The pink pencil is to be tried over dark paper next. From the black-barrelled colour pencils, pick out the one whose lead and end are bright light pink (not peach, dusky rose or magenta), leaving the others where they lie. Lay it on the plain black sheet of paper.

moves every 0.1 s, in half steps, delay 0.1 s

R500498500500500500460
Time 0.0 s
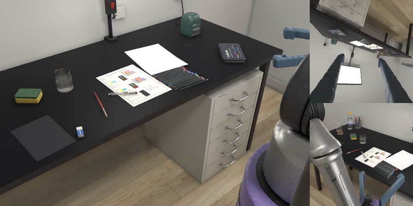C535 R618632531414520547455513412190e667519444

R498498502500500498460
R495498503501498494460
R491498506502496488460
R484498509504494480472
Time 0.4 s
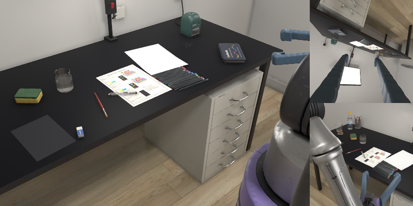C535 R618633532414522546456515411144e667518444

R477498512505490474500
R475500512504488470500
R475502514504488468500
R475498514504486466500
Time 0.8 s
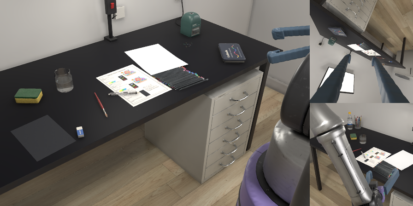C535 R613633534417537541466525409121e658507445

R477498514504484466500
R479500516504484468500
R479500514504484470500
R477500514504484468500
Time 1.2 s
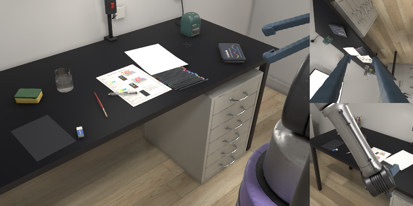C535 R608633537423554534483534407121e645495447

R477500514504484468500
R477498512504484468500
R479500512504482470500
R477500514504482470500
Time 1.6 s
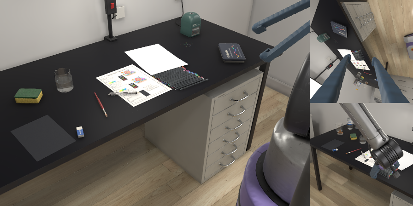C535 R603634541433570526503538407121e631484448

R477502516506482471500
R477500512506482471500
R479500512506482471500
R477500514506482471500
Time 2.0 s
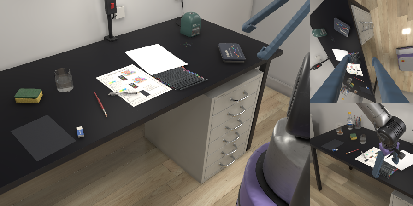C535 R598634544449584520527538411121e617477449

R477500516508482471500
R477502514508482471500
R477502514508482471500
R475502516508480471500
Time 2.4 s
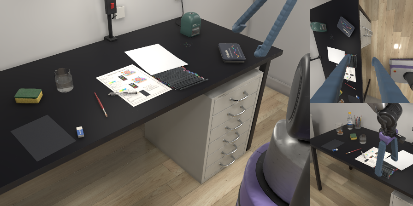C535 R593635548466592518547533419121e604471449

R475502516507480473500
R477502516509480473500
R477502516511480474500
R475502516511478474500
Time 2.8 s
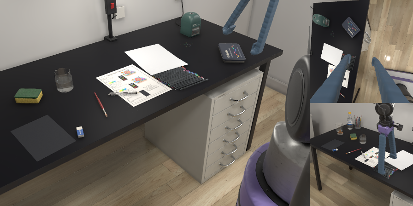C535 R587636552483597520566526429121e590467448

R474502518511478476500
R472504519511478476500
R472504519512476478500
R470506517512476478500
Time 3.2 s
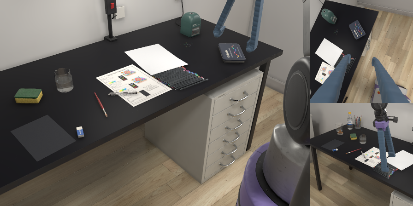C535 R581638556497597526581517444121e579465447

R472506519514476480500
R468508520514474482500
R469508523515472485500
R467510524515472487500
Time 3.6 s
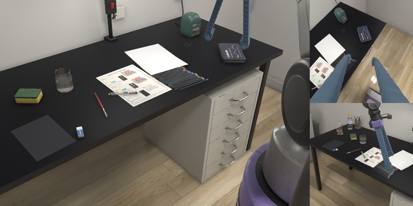C535 R574640561506593535592508463121e570465447

R463510524514472488500
R461512525516470491500
R463512524515470495500
R463510524513472498500
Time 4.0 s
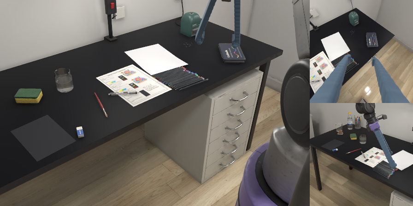C535 R566643567505588546599503485121e565466448

R470510521510476500500
R475508516508482501500
R477508514506482503500
R472510517505480505500
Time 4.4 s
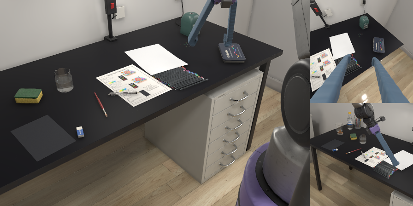C535 R559645571497585552600503502121e565468451

R468514520505476507500
R465514522505472507500
R461516523502470509500
R458518527502468509500
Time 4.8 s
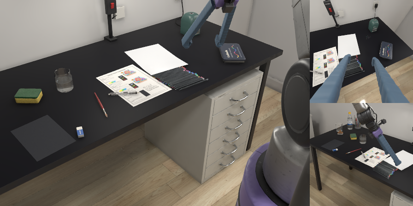C535 R551649576483583553598506521121e568473456

R458520527501466506500
R456518528501466504500
R456518526500466502500
R461518523498468498500
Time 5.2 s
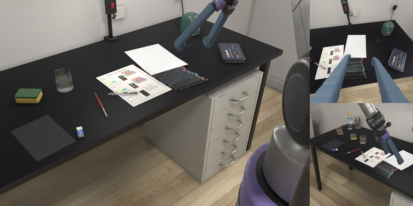C535 R541654582468583547589510544121e573482464

R470514521499472496500
R477508514501480496500
R486504508501488496500
R495500505502494498500
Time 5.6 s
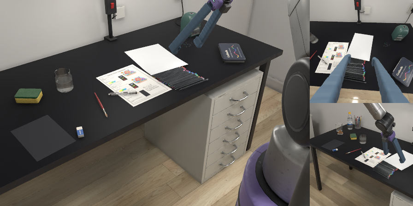C535 R535658586463585538580508560121e573490470

hold
hold
R500496498500500500500
hold
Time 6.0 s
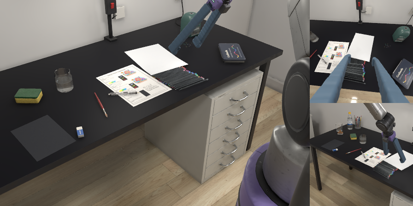C535 R535658586463585538579507561121e572491471

hold
hold
hold
R500494500
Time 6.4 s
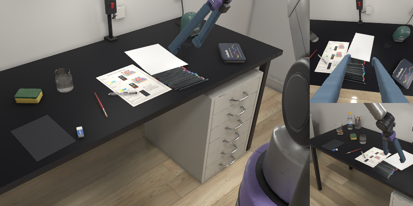C535 R535658586463585538579507561121e572491471

R500492498
hold
hold
hold
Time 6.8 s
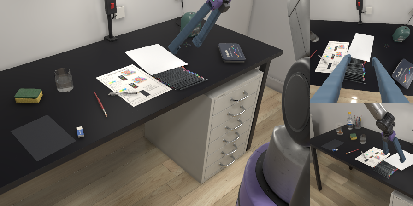C535 R535658586463585538579507561121e572491470

R498502498500500500503
R493510495
R486524489
R479536484
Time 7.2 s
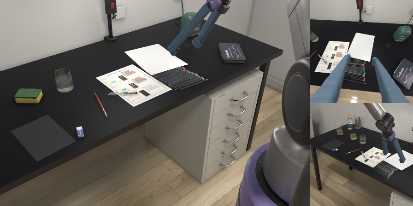C535 R534660585463585538579507561124e572491471

R473548481
R468554478
R472548478
R477540479
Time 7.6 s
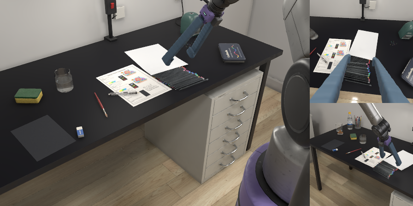C535 R527671581463585538579507561124e568496474

R486524487
R491514494
R497504495
hold
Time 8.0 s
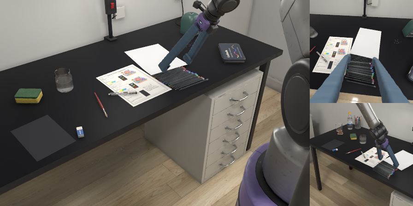C535 R524677579463585538579507561124e565499476

R500496498
hold
R500498500500502500507
R500500500
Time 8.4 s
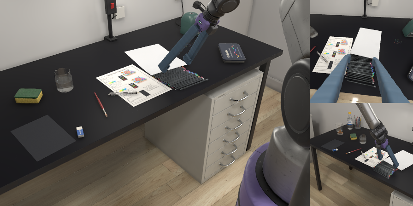C535 R524677579463585538579507561125e565499476

R498504500
R496512501
R493518505
R493524507
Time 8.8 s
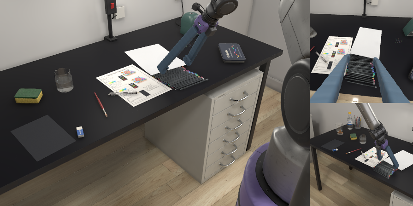C535 R523680579463585538579507560131e564501477

R490526508
R490520508
R493512507
R497506506
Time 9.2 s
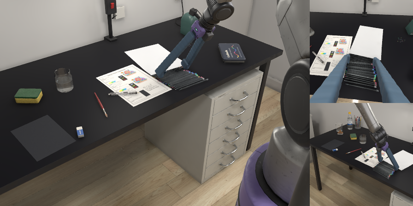C535 R521685581463585538580507560131e563506479

R497508506
R497510504
R500510502
hold
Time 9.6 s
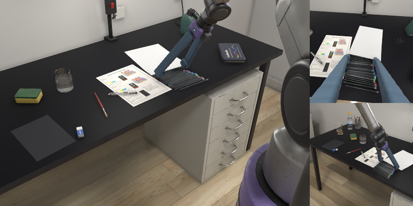C535 R520685582465585540580505560131e561507480

hold
hold
hold
hold
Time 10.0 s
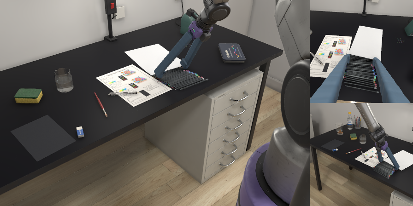C535 R520685583466585540580504560131e561506480

R502506498497500506497
R503504494
R500502490
R498500487
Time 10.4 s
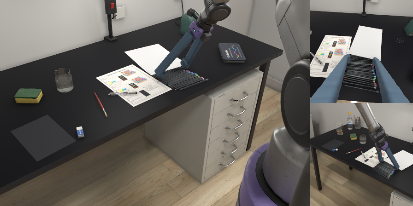C535 R521685583466585540580505559129e561506479

R492500486
R488500486
R485500485
R485502485
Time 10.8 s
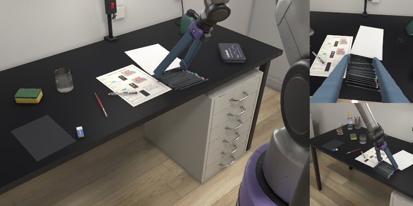C535 R519685580465585540580506560129e561505479

R485502485
R483502483
R483502483
R485500485
